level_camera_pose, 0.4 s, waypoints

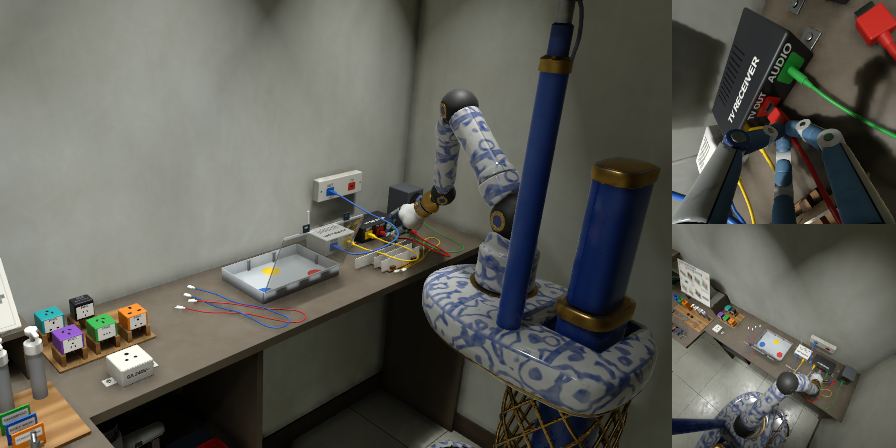R 217 720 1807, -53 72 45, 51 69 -51, 0, tips 0 -7 146, 9 4 147, -6 3 148. Base. Camera 1556, 2 36 93, 100 -5 0
R554680702447572545551569449000t500500500i500500500m500500500 B500500500

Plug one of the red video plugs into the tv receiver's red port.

R553680703446575538557566451001t500504498i492497496m512494493
